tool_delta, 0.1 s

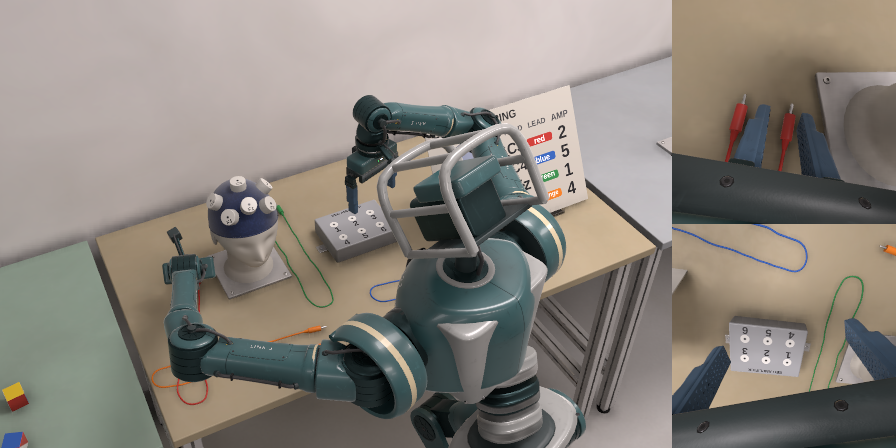R 41 1113 1376, 0 100 0, -70 0 -71, 110. L -382 1316 1358, -13 70 70, 98 0 17, 27. Base. Camera 2116, -2 66 75, 100 3 0

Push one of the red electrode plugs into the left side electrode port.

R500500500 L489508512498500503500 B500500500
